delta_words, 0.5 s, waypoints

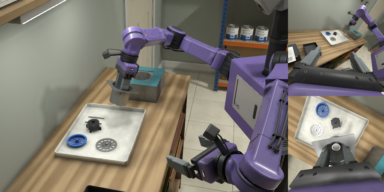R -94 630 1136, -26 96 -13, -40 1 91, 42. L 107 520 630, -51 37 78, 80 -13 58, 94. Base. Camera 793, 0 50 87, 100 0 0

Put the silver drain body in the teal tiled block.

R right 34 up 9 away 125 tipaway 2 cw 18 tipright 9 open 16 L up 1 away 1 B500500500
